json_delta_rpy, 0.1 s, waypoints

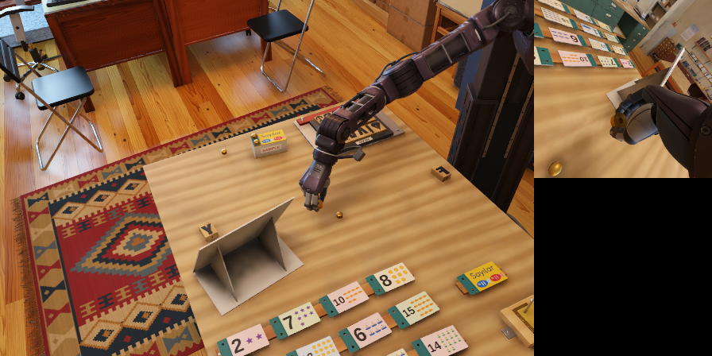R 482 -641 113, 0 0 -100, 86 -50 0, 21, tips 13 22 104, 20 56 106, 6 56 105, -8 35 47, -19 35 43. Base. Camera 1300 -618 1005, -71 -13 -70, -11 99 -7

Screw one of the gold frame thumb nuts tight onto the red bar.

{"arm": {"position": {"x": -1.1, "y": 0.8, "z": 1.9}, "rotation": {"roll": 0.2, "pitch": 0.5, "yaw": 0.0}, "grip": 0.08, "thumb": {"thumb_x": 0.4, "thumb_y": 12.7, "thumb_z": -2.9}, "index": {"index_x": -0.9, "index_y": -6.7, "index_z": -2.0}, "middle": {"middle_x": -0.2, "middle_y": -5.2, "middle_z": -1.7}, "ring": {"ring_x": -0.1, "ring_y": -0.8, "ring_z": 0.7}, "little": {"little_x": 0.5, "little_y": -0.9, "little_z": -0.1}}, "base": {"forward": 0.5, "left": 0.2, "turn_left": 0.0}}
